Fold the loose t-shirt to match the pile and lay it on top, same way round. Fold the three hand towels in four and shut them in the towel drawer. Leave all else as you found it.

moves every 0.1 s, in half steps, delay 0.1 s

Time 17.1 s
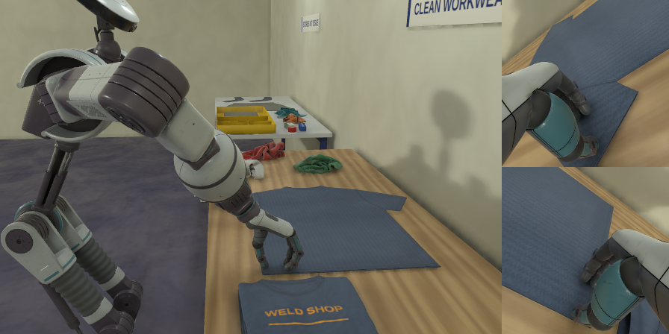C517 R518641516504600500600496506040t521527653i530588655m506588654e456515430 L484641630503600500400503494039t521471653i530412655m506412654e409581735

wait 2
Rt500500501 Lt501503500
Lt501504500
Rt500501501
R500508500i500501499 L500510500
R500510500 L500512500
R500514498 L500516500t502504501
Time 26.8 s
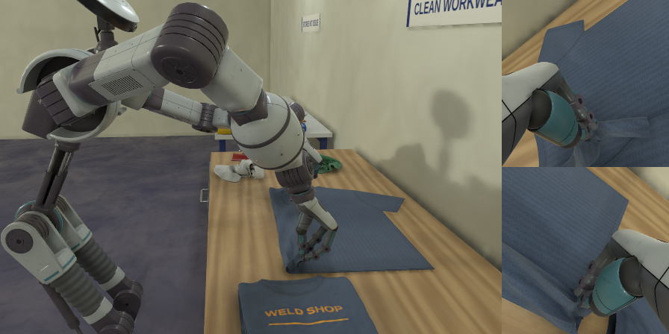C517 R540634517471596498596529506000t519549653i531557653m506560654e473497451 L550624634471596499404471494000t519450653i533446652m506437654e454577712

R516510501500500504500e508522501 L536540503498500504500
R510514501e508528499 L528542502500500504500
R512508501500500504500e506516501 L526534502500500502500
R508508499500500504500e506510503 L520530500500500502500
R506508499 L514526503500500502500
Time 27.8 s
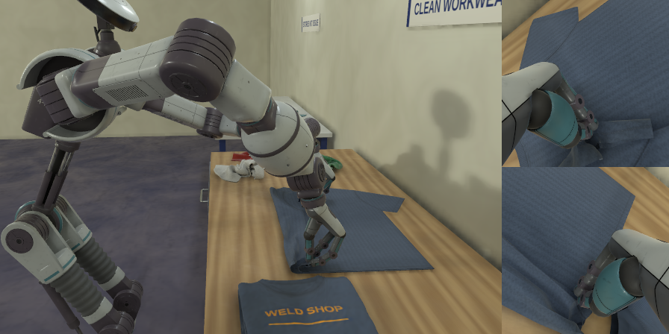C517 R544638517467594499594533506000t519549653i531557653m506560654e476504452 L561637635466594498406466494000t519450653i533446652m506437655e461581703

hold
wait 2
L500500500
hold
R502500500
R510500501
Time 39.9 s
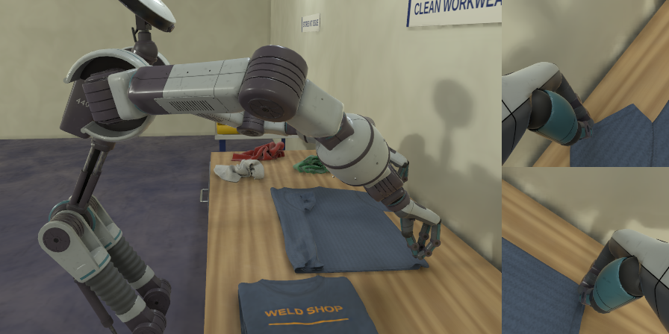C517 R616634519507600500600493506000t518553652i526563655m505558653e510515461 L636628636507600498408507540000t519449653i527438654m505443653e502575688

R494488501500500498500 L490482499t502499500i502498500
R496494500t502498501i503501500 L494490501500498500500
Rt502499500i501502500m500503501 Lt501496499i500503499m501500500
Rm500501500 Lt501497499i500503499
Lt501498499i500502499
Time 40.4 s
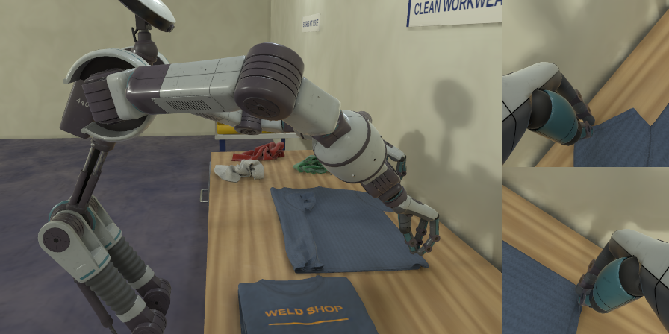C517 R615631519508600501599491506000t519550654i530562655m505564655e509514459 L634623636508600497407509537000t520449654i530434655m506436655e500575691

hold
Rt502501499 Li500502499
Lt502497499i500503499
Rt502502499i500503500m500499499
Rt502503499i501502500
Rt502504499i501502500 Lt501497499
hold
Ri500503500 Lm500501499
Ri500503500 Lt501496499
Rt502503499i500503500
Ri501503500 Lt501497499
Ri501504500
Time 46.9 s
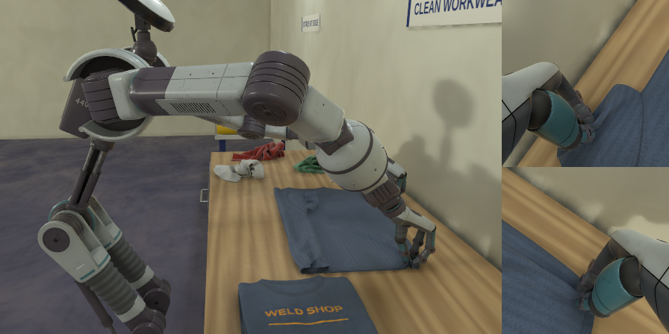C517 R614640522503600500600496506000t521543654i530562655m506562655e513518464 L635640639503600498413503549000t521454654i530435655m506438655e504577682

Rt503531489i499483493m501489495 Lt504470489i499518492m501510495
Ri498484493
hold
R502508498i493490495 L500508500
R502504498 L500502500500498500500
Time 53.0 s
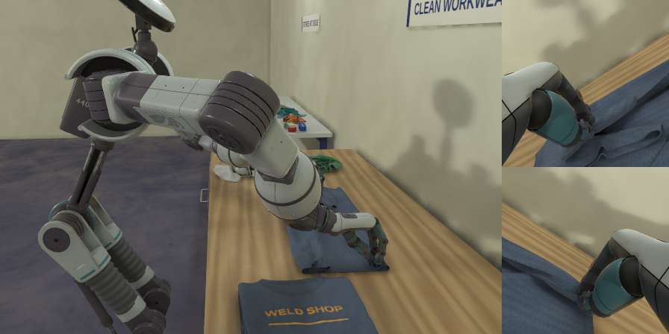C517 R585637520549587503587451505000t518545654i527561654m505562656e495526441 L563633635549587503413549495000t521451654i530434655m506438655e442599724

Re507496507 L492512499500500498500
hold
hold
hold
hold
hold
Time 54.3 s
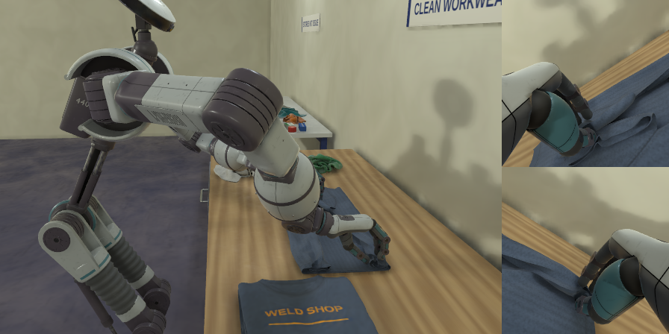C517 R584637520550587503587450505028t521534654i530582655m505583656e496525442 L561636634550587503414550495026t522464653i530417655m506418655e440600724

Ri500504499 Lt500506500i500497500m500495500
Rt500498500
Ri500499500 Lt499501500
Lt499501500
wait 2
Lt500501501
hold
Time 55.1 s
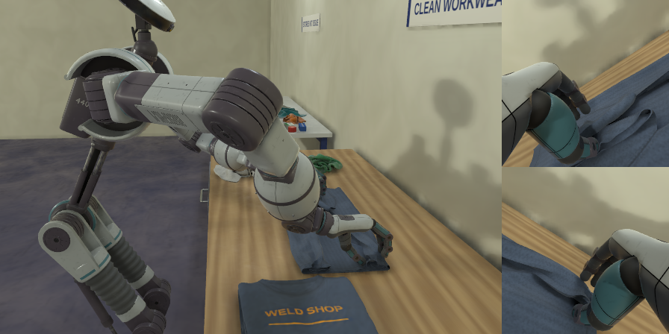C517 R584637520550587503587450505042t522527653i530589654m506590654e496525442 L561636634550587503414550495042t521473653i530411655m506411654e440600724

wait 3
R498490500500500502500 L498488500500500504500
R496478500500500504500t499498501 L494474503499500506500t500502500
R494462501501500508500 L491456509499500510500
R492452503499500510500t500501500 L485450515499500512500t500500499
R494444504499500510500 L482446526499500514500
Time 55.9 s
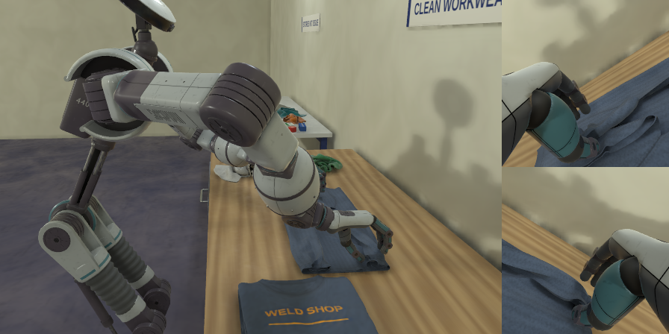C517 R583633520547588503588453505044t521525654i530589654m506590654e494521441 L560631635546589503412546494044t521474654i530411655m506411654e441598725

R497444508499500512500 L481452536499500516500t500499500e503446536
R503444512499500514500 L481454542499500516500e497438540
R505444516497500516500 L480456544499500516500
R506444518498500518500e504422526 L480456546499500516500
R505444516498500518500e505418532 L480460548499500514500
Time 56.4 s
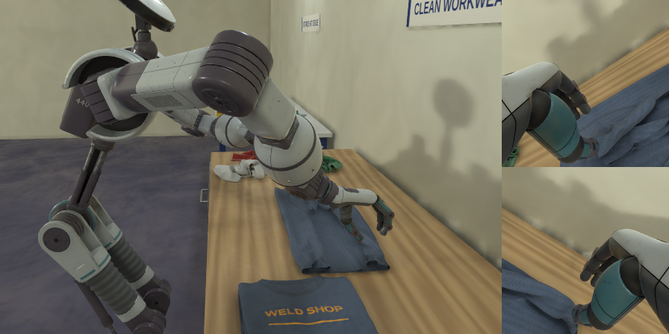C517 R583619522537593503593463506042t521527653i530589654m506590654e492507441 L554619644535594502406535494043t521474653i530411655m506411654e440584734

R508442517497500516500 L480458548497500514500
R508442517499500514500 L480458548497500514500
R506448518499502516500 L480460546499500514500
R507450515499502514500e499440530 L483462542499500512500
R507456513497500510500e495460516 L487468535499500510500
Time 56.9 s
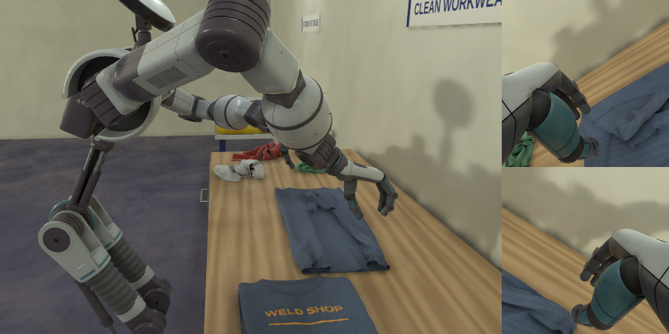C517 R583605526523597502597477506042t521527653i530589654m506590654e492488449 L548609656523597501403523494043t521473653i530411655m506411654e435570743

R503472510499500508500e497480508 L490480527499500508500
R503484506e499488506 L495488512
R502494502500500502500e500496504 L498496504
hold
hold
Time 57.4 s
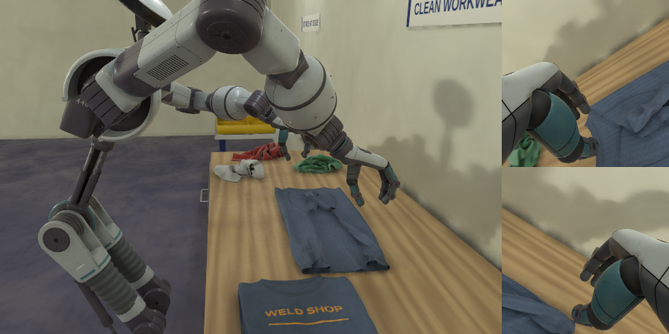C517 R584599529518598501598482506042t521527653i530589654m506590654e492482452 L546604661518598500402518494043t521473653i530411655m506411654e432563746

L494516503500502504500
L488534505501506506500
L484552505501508508500
L482560506501510508500
L481566508501512508500
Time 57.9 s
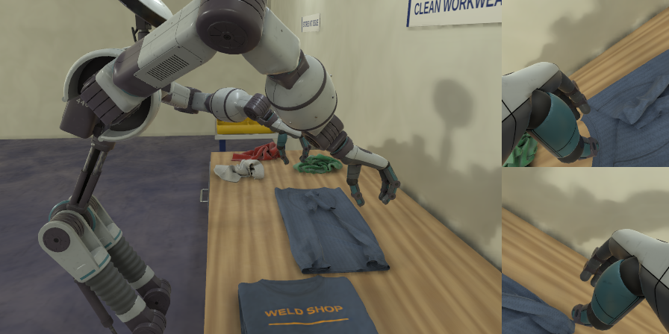C517 R584598529518598501598482506042t521527653i530589654m506590654e492482452 L544610662514599500401514498043t521473653i530411655m506411654e430563746

L479566510501512508500
L479564508499510508500e484492505
L481562508499510510500
L483554508501510508500
L486544505501508506500
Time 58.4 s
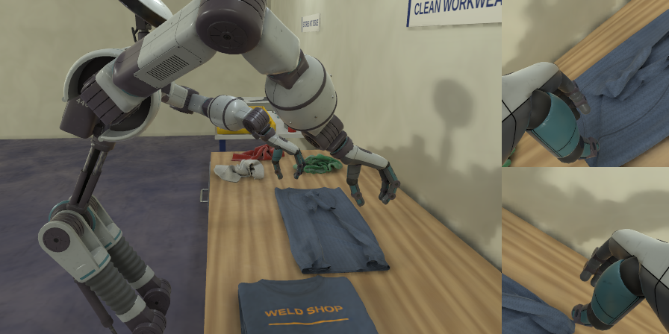C517 R584598529518598501598482506042t521527653i530589654m506590654e492482452 L538626664506600500400506507043t521473653i530411655m506411654e426562747

L492526503
hold
hold
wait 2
R500500498
R499500494
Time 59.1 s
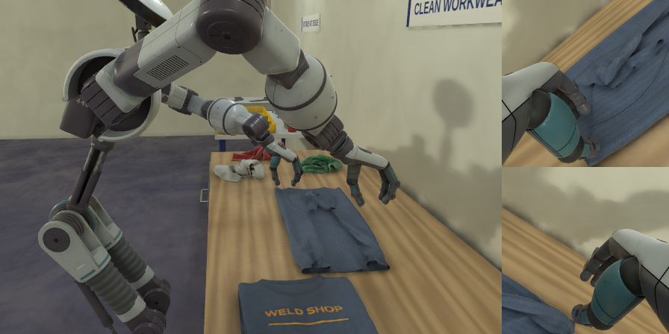C517 R584598529518598501598482506042t521527653i530589654m506590654e492482452 L536632665504600500401504511043t521473653i530411655m506411654e425563747

R499498490500502500500
R499496486
R498494482502504500500
R498494476502504500500
R496492472502504502500
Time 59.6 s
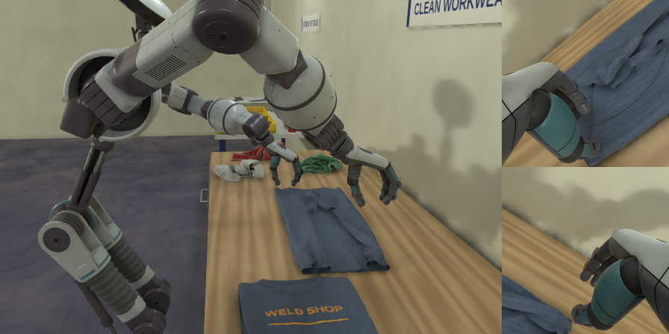C517 R584598526518598501598482504042t521527653i530589654m506590654e490482450 L536632665504600500401504511043t521473653i530411655m506411654e425563747

R495492470502506502500
R495492468502506500500
R493492464504506500500
R493490460504508500500
R490490457504508502500
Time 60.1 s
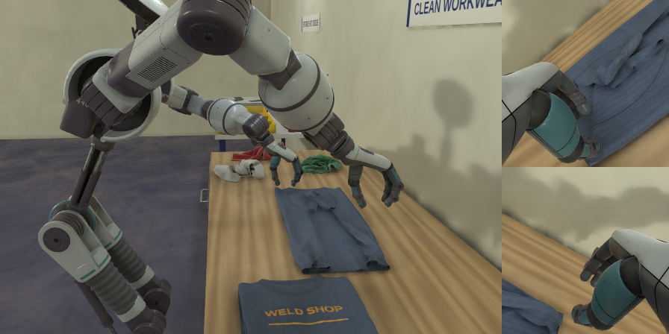C517 R583596518517598503598483499042t521527653i530589654m506590654e484483444 L536633665504600500401504511043t521473653i530411655m506411654e425563747

R490492457504508502500
R488490455506510501500
R486492453506510501500
R484492453506510501500
R482494455508510501500
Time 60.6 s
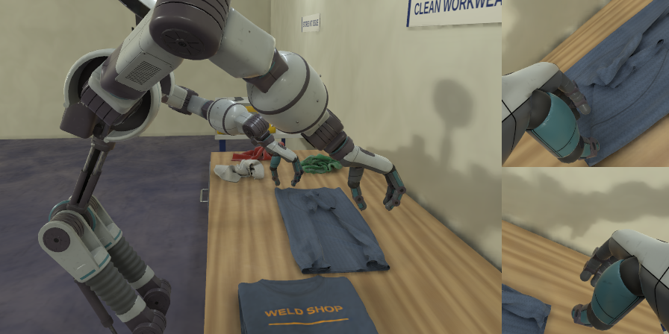C517 R580593507517598507598484490042t521527653i530589654m506590654e474484436 L536632665504600500401504511043t521473653i530411655m506411654e425563747

R480496454510510501500
R478498456510510501500
R476500456510510501500
R477500460510510501500
R475502462512510503500
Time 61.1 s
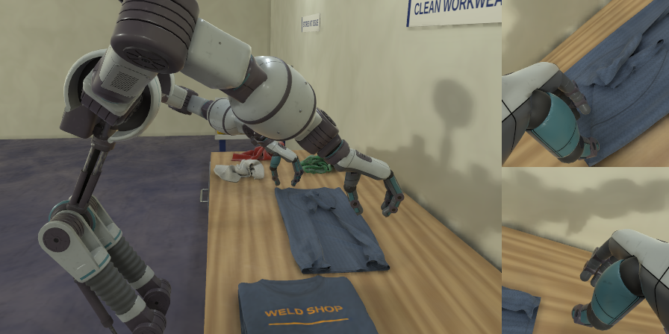C517 R574592495517598514597486480042t521527653i530589654m506590654e461490426 L536632665504600500401504511043t521473653i530411655m506411654e425563747

R471504466514510503500
R471508470516510503500
R472510474516510503500e449542470
R472510478518508500500e447544472
R475510484520508500500e443552471
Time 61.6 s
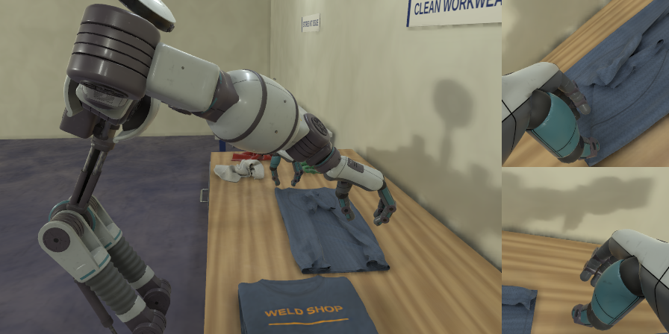C517 R567594487517595525595491470042t521527653i530589654m506590654e447500417 L536632665504600500401504511043t521473653i530411655m506411654e425563747

R477512486520508500500e448562474
R481512488520510500500e452564478
R487510491520508498500e456562482
R493508493520508498500e461560485
R501508492520508498500e469558491
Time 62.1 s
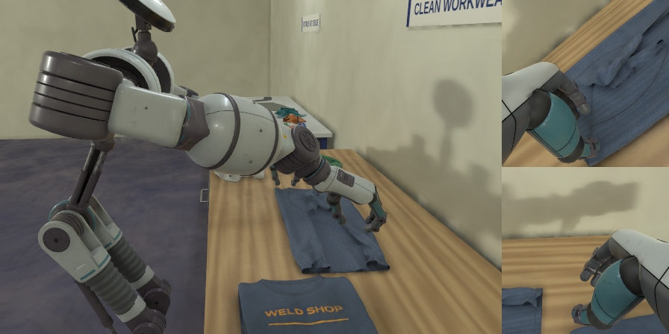C517 R562596484520589540592497462042t521527653i530589654m506590654e434515411 L536632665504600500401504511043t521473653i530411655m506411654e425562747

R505506494520508496500e475556492
R512506495518508496500e480554496
R514504495516508495500e486552497
R516510499518506496500e488554501
R520502502518506494500e492554503
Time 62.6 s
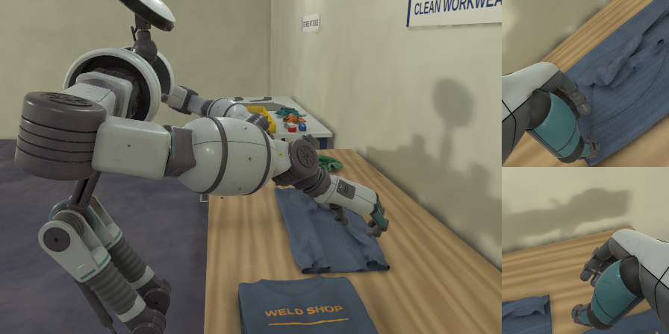C517 R563598483525581553589501455042t521527653i530589654m506590654e428529409 L536633665503600500401503511043t521473653i530411655m506411654e425563747

R523504506518506496500e500558504
R525502514518504494500e504556506
R526508520518502494500e506554505
R526508522518502494500e511550507
R528502528518502494500e519548510
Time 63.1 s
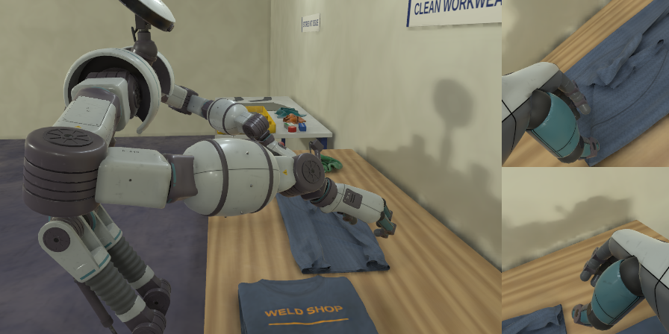C517 R569598486531571564588505452042t521527653i530589654m506590654e428543410 L536632665504600500401504511043t521473653i530411655m506411654e425563747

R531500534518500496500e523548512
R531500539516500497500e527548514
R534500545516500495500e531546515
R534504551516498497500e538548519
R537506557514496497500e542550523
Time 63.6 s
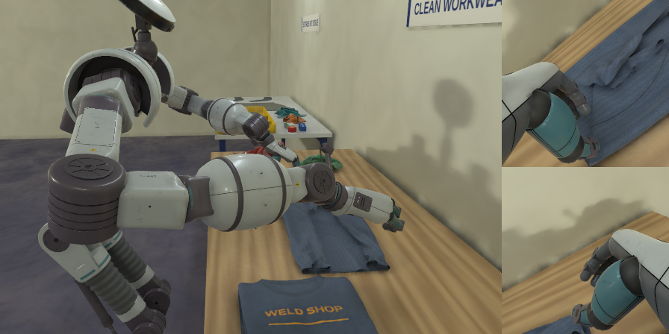C517 R577598495533559573588509453042t521527653i530589654m506590654e435556413 L536632665504600500401504511043t521473653i530411655m506411654e425563747

R538512565512496499500e549552528
R540524573510494501500e557554533
R541534585508494503500e566558543
R542544597503492506500e574560550
R539548605499490506500e577558556
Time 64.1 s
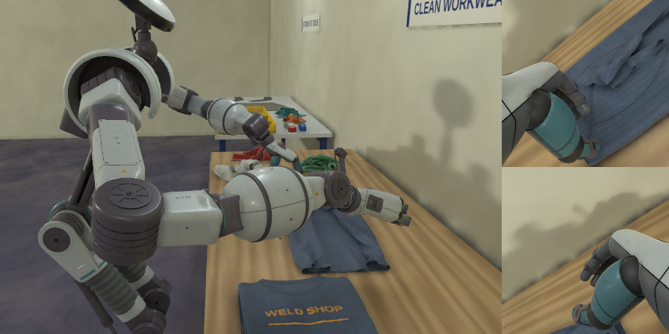C517 R587603513529551581590514459042t521527653i530589654m506590654e449569421 L536632665504600500401504511043t521473653i530411655m506411654e425563747

R533554610495490508500e577554560
R528552612493490509500e576548564
R524548616491488509500e576542568
R520544619491486507500e576536572
R516540621489486507500e577528574
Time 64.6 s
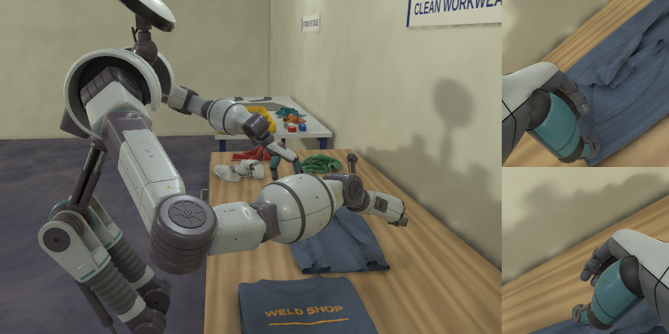C517 R595616542517556581593519468042t521527653i530589654m506590654e469582437 L536632665504600500401504511043t521473653i530411655m506411654e425563747

R512534623486484505500e577520576
R509526624484484503500e575514578
R506524622484484503500e573508580
R502520622484484503500e571502580
R498514621482484502500e569498580
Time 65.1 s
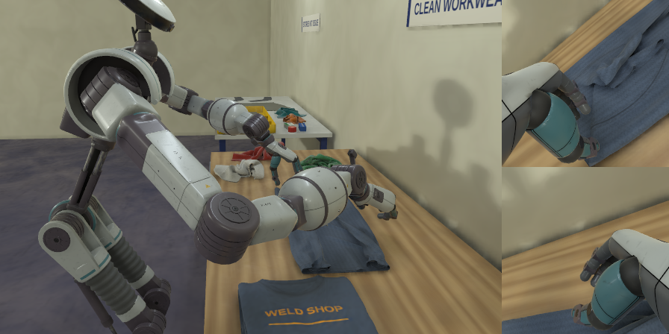C517 R598625573502566575596521479042t521527653i530589654m506590654e489587457 L536632665504600500401504511043t521473653i530411655m506411654e425563747

R496510615482482500500e565492581
R493506611482482498500e561486581
R491504607482484498500e557482581
R489502603480484498500e555480582
R488498597480484496500e551476582
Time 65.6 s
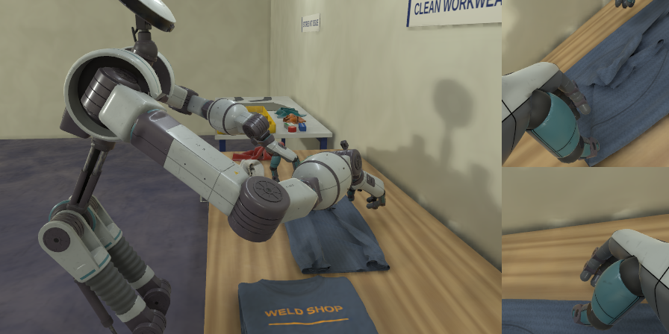C517 R597628603491576564598518491042t521527653i530589654m506590654e505585478 L536632665504600500401504511043t521473653i530411655m506411654e425563747

R488496591480484496500e547472578
R487496587479486494500e543470577
R485494582479486494500e538470575
R487490577479486494500e534468573
R486490571479488492500e530466570
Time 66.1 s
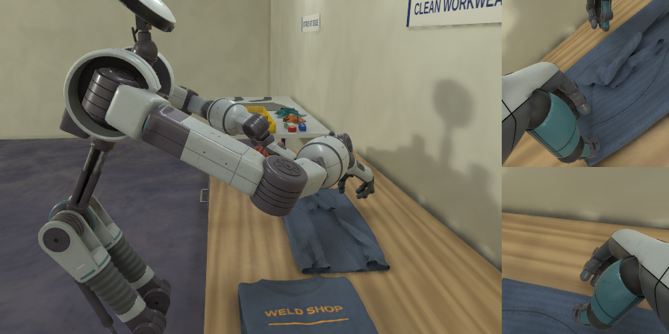C517 R593628626487587548599514502042t521527653i530589654m506590654e517578498 L536633665504600500401504511043t521473653i530411655m506411654e425563747

R485492565481488492500e528466568
R487488561481488492500e524466564
R489488555481490492500e521466562
R488488551483490491500e517468559
R488488547483490491500e515468555
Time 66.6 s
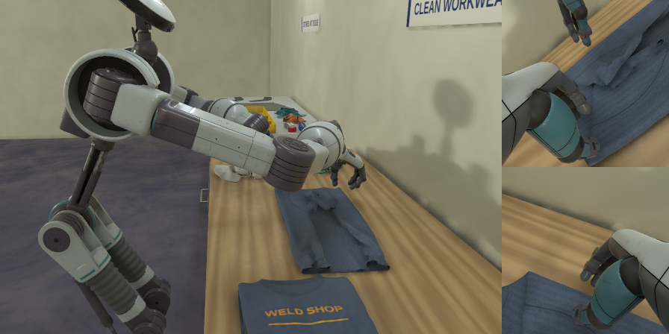C517 R590626642489595530599508510042t521527653i530589654m506590654e524570515 L536632665504600500401504511043t521473653i530411655m506411654e425563747

R490486543483492491500e513468553
R489488539485492491500e510470551
R491486537487494491500e508472545
R493488533487494493500e508472544
R492490529487494493500e506476542
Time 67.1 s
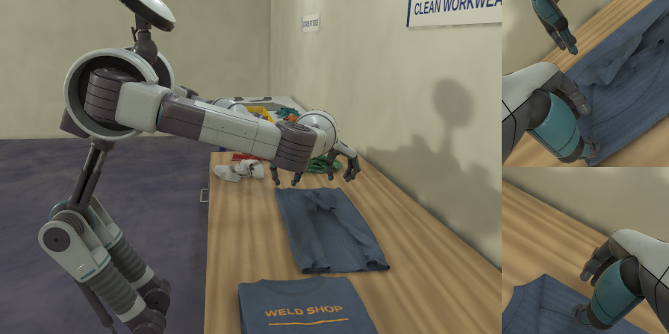C517 R588623652494598516599503517042t521527653i530589654m506590654e527562529 L537632665504600500401504511043t521473653i530411655m506411654e425562747

R494488527487494493500e505476538
R494490525489496493500e503480534
R496492520491496493500e502482528
R496490518492496495500
R495492512494498495500
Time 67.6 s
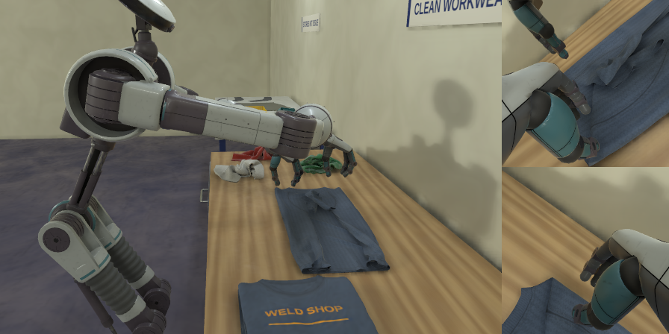C517 R587620659500600506598499521042t521527653i530589654m506590654e528556538 L536632665504600500401504511043t521473653i530411655m506411654e425563747

R497494510494498497500
R499494510496498496500
R499494508
R498498504498500498500
hold
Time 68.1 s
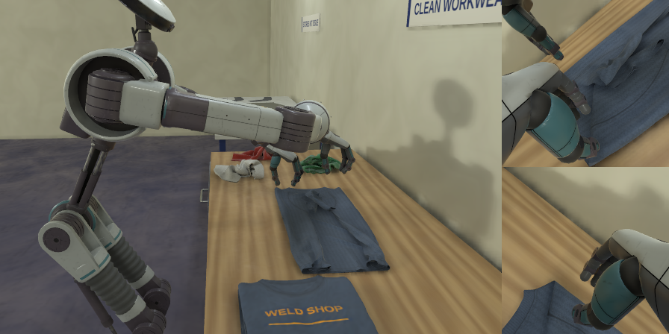C517 R586619661503600502597497523042t521527653i530589654m506590654e528554542 L536632665504600500401504511043t521473653i530411655m506411654e425563747

hold
hold
R499516506e499502508
R499534512e495510516
R498546518
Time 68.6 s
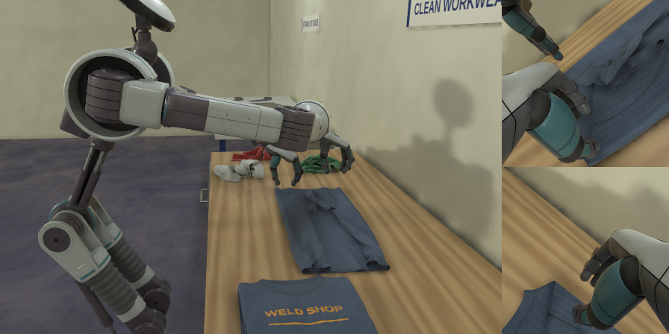C517 R586619662503600501597496523042t521527653i530589654m506590654e528554543 L536632665504600500401504511043t521473653i530411655m506411654e425563747

R500548520
R497546516
R499540514e487534517
R499524510e491526511
hold
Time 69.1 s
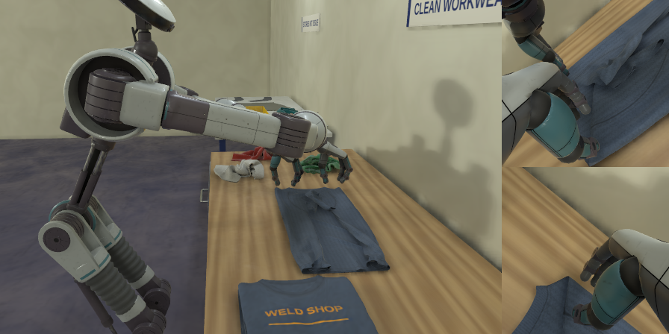C517 R585631666503600501597497523042t521527653i530589654m506590654e526560549 L536632665504600500401504511043t521473653i530411655m506411654e425563747

hold
hold
hold
R500510500 L500510502
R502520502 L500520504
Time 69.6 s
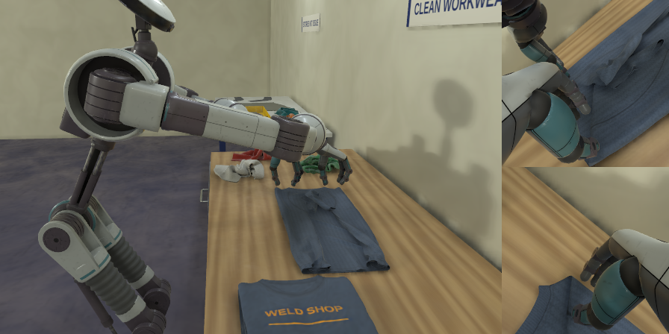C517 R585632667503600501597496523042t521527653i530589654m506590654e525562549 L536632665504600500401504511043t521473653i530411655m506411654e425563747

R502528502 L498530504
R502530504 L498530504
R500530502 L500530502
R500524502 L500524500
R500514500 L500514498
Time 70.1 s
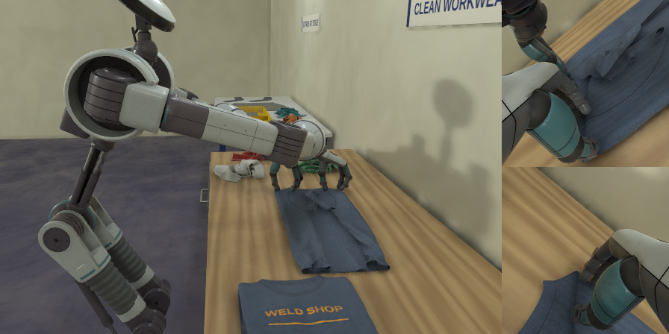C517 R586639667503600501597497523042t521527653i530589654m506590654e524566551 L536640666504600500401504511043t521473653i530411655m506411654e425565746

L500506500
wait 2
Lt501500500
hold
R502504500
R502508500t500499500
hold
Ri500501501m499500501 Lt502500500
hold
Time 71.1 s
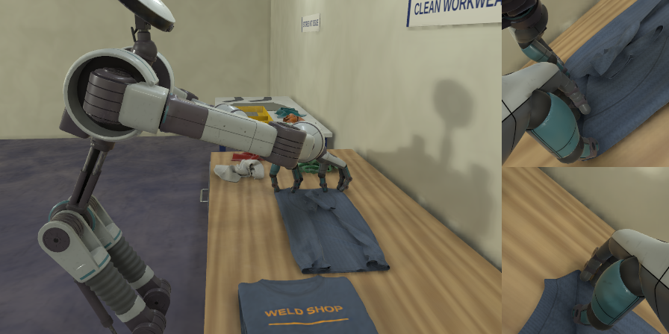C517 R586641667504600501597496523042t521527653i530589655m506589654e523567551 L536640665503600500401503511042t521473653i530411655m506411654e425566746

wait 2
R498506498t500501500i500497500m501498500 L504506500t501499500i500502500m500502500
R496506498t500505500i500493500m501494500 L506508499t501496500i500505500m500505500
R494506499 L508508499
R494506499t500504500i500493499m500494499 L508508501i500505500m500505500
R494506499t500504500i500493499m500494499 L508508501t500495500i500505500m500505500
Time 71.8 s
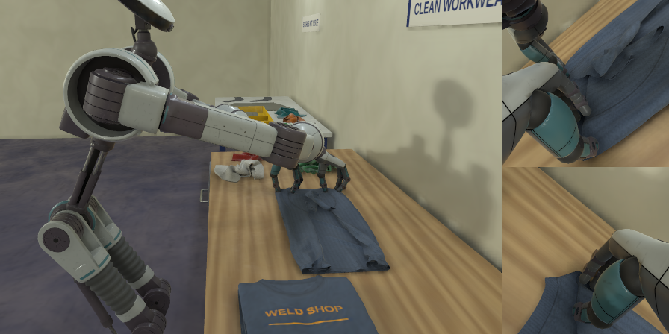C517 R585641667504600501597496523032t521531653i530583655m506584655e523567551 L537640665503600500401503511037t521472653i530415655m506415654e425566746

R494506499t500503500i500494500m500495500 L508508501i500505500m500505500
R494506499t500503500i500496500m500496500 L510508501t500495500i500505500m500505500
R494506499t500503500i500495500m500496500e498512496 L510508501t501495500i500506500m500505500
R494506499t500503500i500494500m500495500e494520495 L508508499t501495500i500506500m500505500
R494506499t500503500e494522495 L508508499t501494500i500506500m500505500
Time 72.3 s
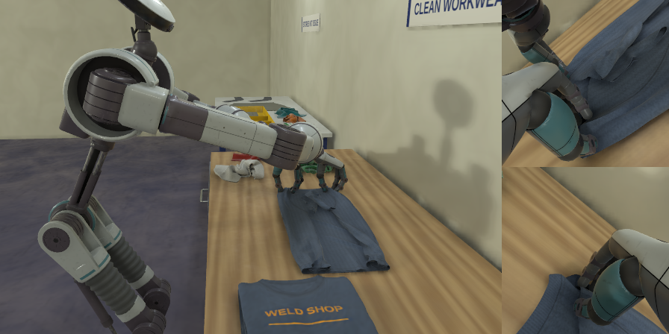C517 R583641666504600501597496523018t522538653i530575655m506576654e523568550 L539640665503600500401503511026t521469653i530422655m506423655e427567745

R496504498t500503501i500494500m500496501e496516496 L508508501t501494500i500506500m500505500
R494506499i500494499m500495500 L508508501t501494500i500507500m500505500
R494506499t500503500i500493499m500495500 L508508501t501493500i500507500m500505500
R494506499t500505500i500494500m500494500 L508508499t500493500i500508499m500505500
Rt500505500i500495500m500495500 Lt500493500i500508499m500505500
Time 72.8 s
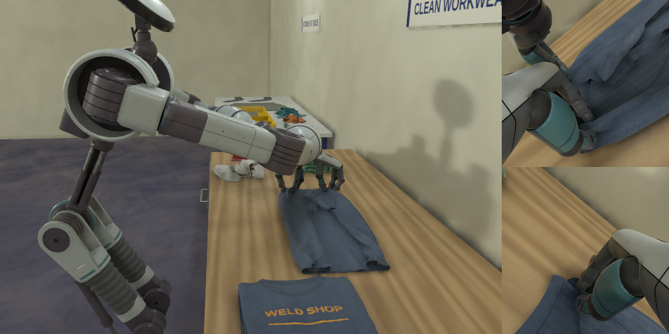C517 R581641666504600501597496523006t522542653i530567655m506570655e522571548 L541640665503600500401503511011t521462654i530431656m506431655e428568745

Ri500494499m500494500 Li500507499m500505500
Rt499502500i500495499m500493499 Lt501498499i500506499m500506500
Rt500507498i500493498m500496498 Lt501491498m500502499
Rt501518494i499487495m500494496 Lt502481495i499511496m500504498
Rt502528490i499482492m501491495 Lt503472491i499516493m501506496
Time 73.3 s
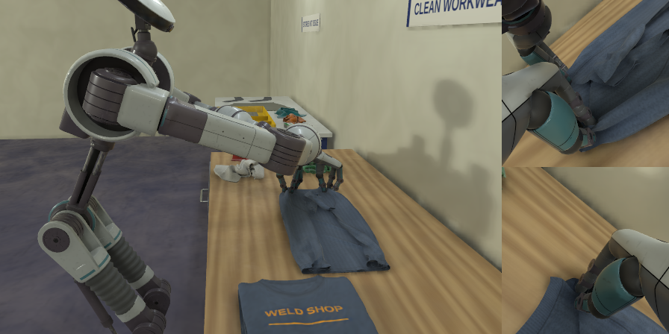C517 R581640666504600501597496523003t522542654i530564655m506566656e522571548 L541640665504600500401504511002t520459654i530437655m506437654e428569744

Rt503531489i498479491m501489495 Lt504470489i499519492m501507496
hold
R500500500i495481492 L502502502m500507496
R502494500 L502494500
R502482498i498480491 L502484498
